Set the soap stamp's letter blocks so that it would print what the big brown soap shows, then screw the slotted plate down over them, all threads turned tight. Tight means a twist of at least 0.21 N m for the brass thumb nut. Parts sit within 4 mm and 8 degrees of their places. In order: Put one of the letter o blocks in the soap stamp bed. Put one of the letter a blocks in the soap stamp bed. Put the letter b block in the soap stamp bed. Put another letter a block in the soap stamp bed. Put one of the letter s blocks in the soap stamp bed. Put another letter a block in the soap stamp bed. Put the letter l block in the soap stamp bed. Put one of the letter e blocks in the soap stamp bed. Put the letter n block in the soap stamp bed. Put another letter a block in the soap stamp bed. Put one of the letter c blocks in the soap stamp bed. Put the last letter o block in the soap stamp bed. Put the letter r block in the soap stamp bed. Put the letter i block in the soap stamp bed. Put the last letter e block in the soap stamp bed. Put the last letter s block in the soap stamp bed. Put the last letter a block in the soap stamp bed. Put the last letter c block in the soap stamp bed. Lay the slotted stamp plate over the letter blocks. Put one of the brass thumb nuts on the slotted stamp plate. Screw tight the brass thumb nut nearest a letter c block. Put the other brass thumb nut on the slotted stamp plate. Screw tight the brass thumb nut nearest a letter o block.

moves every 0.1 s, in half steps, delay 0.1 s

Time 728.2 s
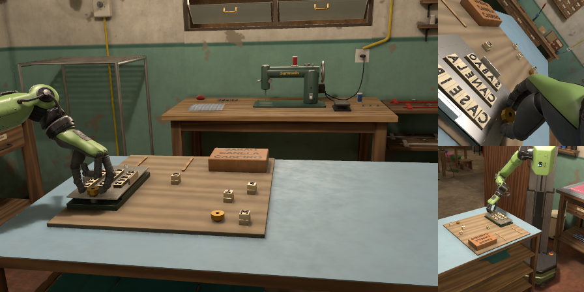C516 R425589477499598480600500496033t515523624i524571625m506571625r490540566e351541431

hold
Rt500504500i500497500m500496500
R500500500500500500500i500496500m500495500
R502500502t500504500i500496500
Rt500504500i500496500m500495500
Rt500504500i500496500m500501500
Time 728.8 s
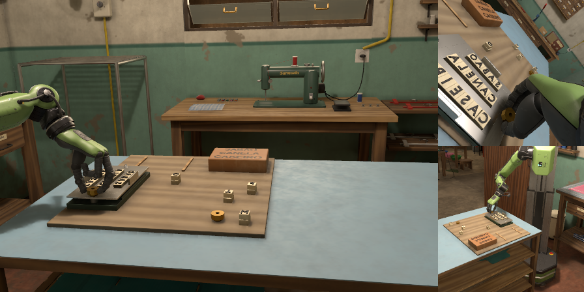C516 R425589477499598480600500496024t515527624i524566625m506566625r490540566e351542431

Rt500499500i500496500
Ri500496500
Rt501506498i499498499m500497499
Rt502518495i499493497m500491497r500500498
R500500500t502521494i498491497m500490497r500500497
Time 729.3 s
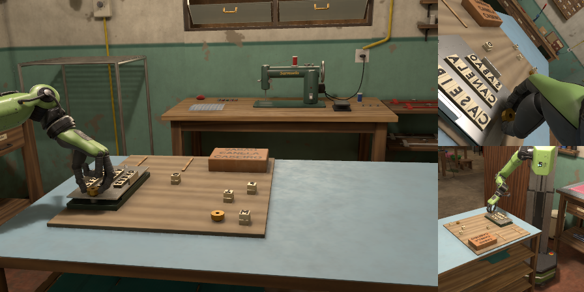C516 R425589477499598480600500496022t515528624i524563625m506566625r490540566e351542431

Rt502522493i499490497m500490496
Rt502525491i498488496m499489495r500500497
Rt503529488i498486495m499487494r500500497
R502500500500502500500t502529489
R502498498506514500500t503532487i497485495m499485494r500500497
